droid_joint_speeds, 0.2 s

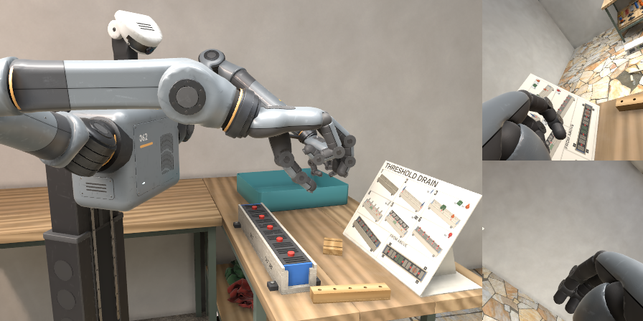R joints 51 117 -40 117 124 -24 -8, 588 -343 425, 45 22 -87, 79 37 50, 31, tips 17 23 124, 26 71 124, 6 70 124, -13 40 66. L joints -4 131 -8 125 131 -9 -12, 531 332 248, 19 -8 -98, -88 43 -21, 17, tips 17 -23 107, 26 -70 109, 6 -44 75, -13 -40 67. Torso joints 683. Base. Camera 645 -904 565, -30 93 -21, 95 31 0

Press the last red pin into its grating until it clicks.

done
